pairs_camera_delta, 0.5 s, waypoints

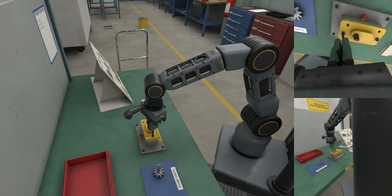R 23 112 712, -1 81 59, -57 -48 66, 4. Base. Camera 633, -1 -81 -59

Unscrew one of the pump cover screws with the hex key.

position x=+2 y=+2 z=+1 rotation rx=+0.5 ry=-55.1 rz=-40.1 grip=-4 | base forward=+0 left=+0 turn_left=+0.0
